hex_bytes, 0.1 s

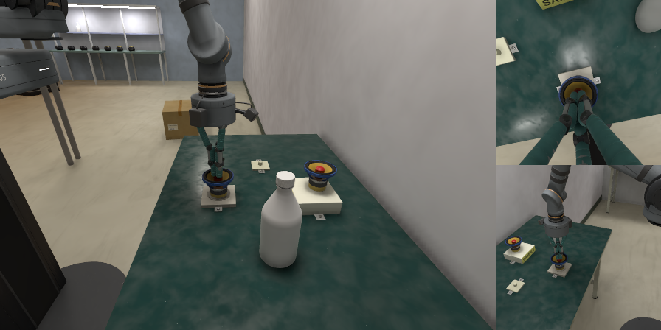R -73 321 561, 1 100 -1, 55 -1 -84, 2. Base. Camera 404, 1 47 88, 100 -2 0

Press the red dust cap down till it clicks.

7FF7FE760800800800FF2800800800
